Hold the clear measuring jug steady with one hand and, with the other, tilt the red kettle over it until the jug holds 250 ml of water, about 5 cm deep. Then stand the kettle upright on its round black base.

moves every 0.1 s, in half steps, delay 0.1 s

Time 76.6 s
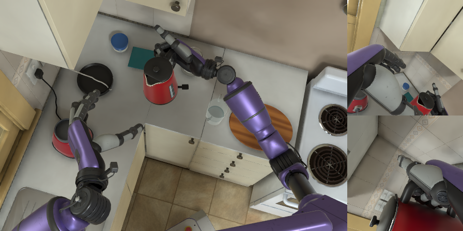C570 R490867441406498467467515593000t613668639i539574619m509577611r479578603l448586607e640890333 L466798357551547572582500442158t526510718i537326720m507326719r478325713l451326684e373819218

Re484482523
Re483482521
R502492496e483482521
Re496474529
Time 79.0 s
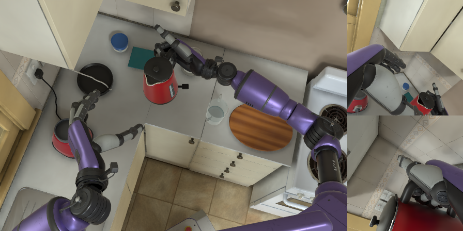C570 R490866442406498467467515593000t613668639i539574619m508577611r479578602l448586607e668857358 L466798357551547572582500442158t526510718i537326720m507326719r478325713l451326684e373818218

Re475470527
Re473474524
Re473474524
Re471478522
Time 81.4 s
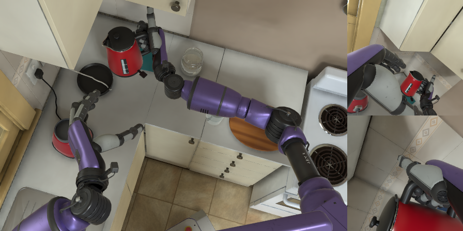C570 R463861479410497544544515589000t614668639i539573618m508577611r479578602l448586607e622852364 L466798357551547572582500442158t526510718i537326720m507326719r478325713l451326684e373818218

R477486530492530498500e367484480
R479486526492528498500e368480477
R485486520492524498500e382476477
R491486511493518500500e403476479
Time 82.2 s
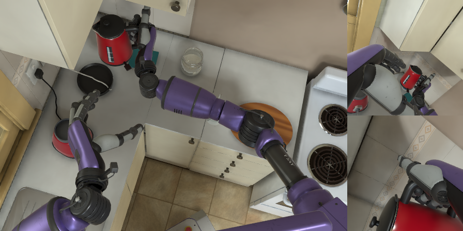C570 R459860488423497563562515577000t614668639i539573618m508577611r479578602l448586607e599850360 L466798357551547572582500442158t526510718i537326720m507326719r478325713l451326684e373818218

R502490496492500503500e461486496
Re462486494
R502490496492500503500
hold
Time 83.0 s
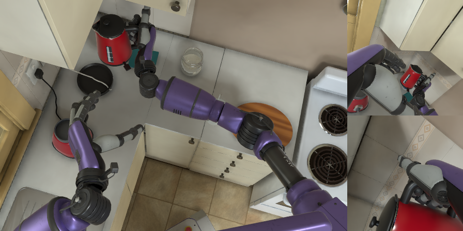C570 R458862488422498563562517577000t614668639i539573618m508577611r479578602l448586607e598857356 L466801357551548572582500442158t526510718i537326720m507326719r478325713l451326684e375827221

R507542495e444574454 L503544498e537618518
R504548495e441566456 L503550498e536618514
R503540493e442552465 L504544495e533602513
R502534492e445542472 L504538495502498499500e528590512
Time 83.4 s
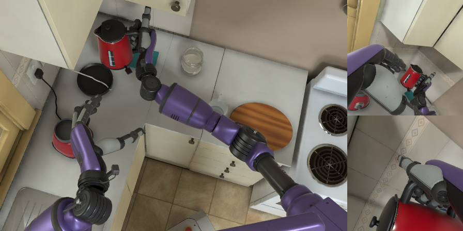C570 R458873488422498562561517577000t614668639i539573618m508577611r479578602l448586607e594875348 L466811357551548572581500442158t526510718i537326720m507326719r478325713l451326684e382849224

R503530493e447536476 L504534495e525582512
R503530493e450532481 L505536497e522576511
R504532495e452530482 L503538498e524576510
R501532494e453528484 L503536498e523574509
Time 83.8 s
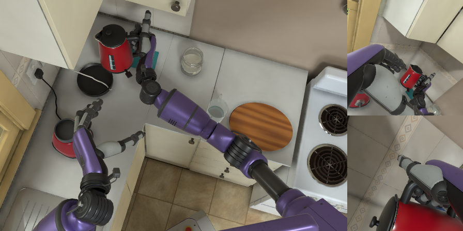C570 R459882488422497563561517577000t614668639i539573618m508577611r479578602l448586607e591887344 L466820357551547572582500442158t526510718i537326720m507326719r478325713l451326684e387864226

R502530496e452528487 L505536497e523576509
R504530495e454528486 L504538495e524576510
R504534495e455528487 L504538495e526576509
R502532496e455526487 L505536497e526574509
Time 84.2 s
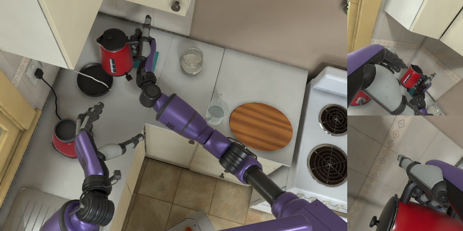C570 R459891487422497563561517577000t614668639i539573618m508577611r479578602l448586607e588899340 L466828357551547572582500442158t526510718i537326720m507326719r478325713l451326684e391878229

R502528496e453524488 L502536496e527574511
R501530494e453524488 L505538497e530578511
R502532496m500501497e452526487 L504536495e533580513
R502528496e451528485 L505534497e539580517
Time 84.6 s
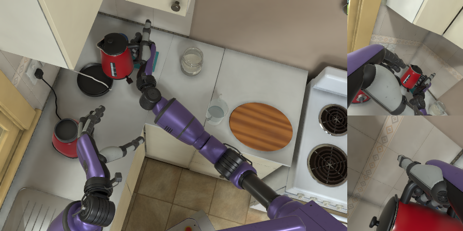C570 R458899488422497563561517577000t614668639i539573618m508577611r479578602l448586607e584910335 L466837357551547572582500442158t526510718i537326720m507326719r478325713l451326684e397893232

R502518496e451524485 L503526498e540574523
R504504495e451506485 L505510497e542558522
Re457484491 Le532536512
hold
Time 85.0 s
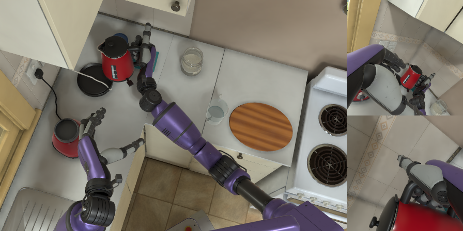C570 R459903488422496562561517577000t614668639i539573618m508577611r479578602l448586607e579918330 L466841357551547572581500442158t526510718i537326720m507326719r478325713l451326684e405904237

L504498495
hold
hold
R497494495
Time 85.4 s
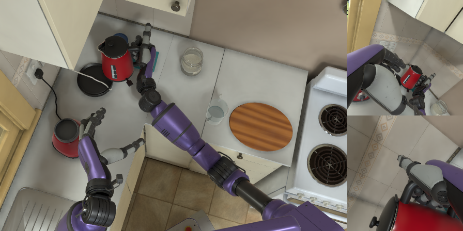C570 R459903488423496563562517577000t614668639i539573618m508577611r479578602l448586607e579918330 L466841357551547572582500442158t526510718i537326720m507326719r478325713l451326684e405904237

R490496490494500502500e484468523
R481502486495500503500e487462531
R477506487e485456532
R472504488497498502500e482452534
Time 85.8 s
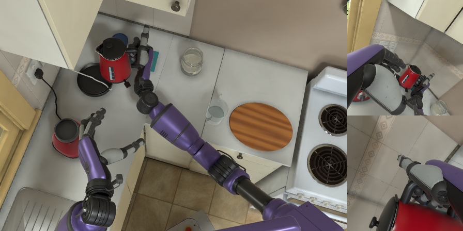C570 R455905485423494563562517577000t614668639i539573618m508577611r479578602l448586607e579916332 L466841357551547572582500443158t526510718i537326720m507326719r478325713l451326684e405904237

R470500484e478450532
R467498484e472446529
R465494485e466442528
R465492485e461440524
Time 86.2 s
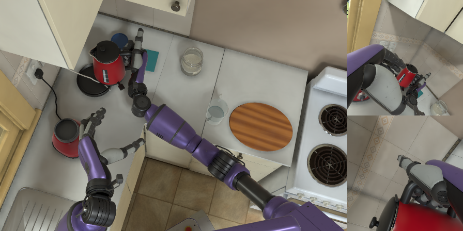C570 R447906482423492563562516577000t614668639i539573618m508577611r479578602l448586607e578910337 L466841357551547572582500443158t526510718i537326720m507326719r478325713l451326684e405904237

R465494485e458440519
R465492485e454438517
R465492485e451436514
R467492484e446434510
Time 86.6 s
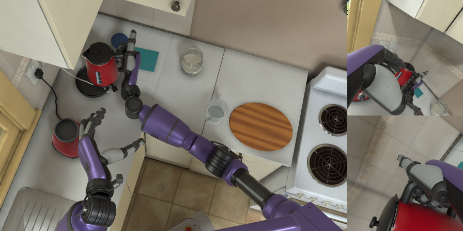C570 R439906480423492563561516577000t614668639i539573618m508577611r479578602l448586607e573903340 L466841357551547572582500443158t526510718i537326720m507326719r478325713l451326684e405904237

R466492482492498498500e443434505
R466490482e438432501
R470492484492498498500e433432495
R479490488e438438491
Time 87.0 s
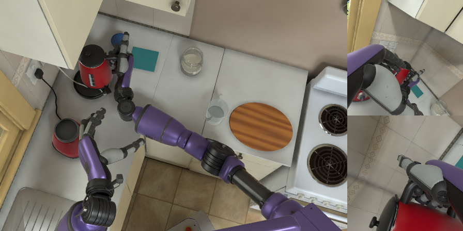C570 R431906477422492562561516578000t614668639i539573618m508577611r479578602l448586607e567895341 L466841357551547572582500443158t526510718i537326720m507326719r478325713l451326684e405904237

R488490489e446446491
Re453456491
Re458462492
Re458464492
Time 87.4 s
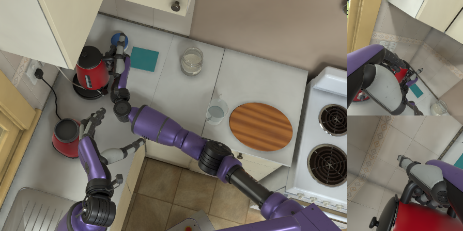C570 R429907476422493563561516578000t614668639i539573618m508577611r479578602l448586607e565893341 L466841357551547572582500443158t526510718i537326720m507326719r478325713l451326684e405904236

Re457464491
R504488495e458466492
Re456464489
R502488496e456462492
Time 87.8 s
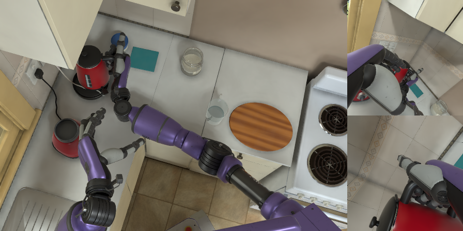C570 R429906476422494562561516578000t614668639i539573618m508577611r479578602l448586607e565893341 L466841357551547572582500443158t526510718i537326720m507326719r478325713l451326684e405904236

Re453458488
hold
hold
hold
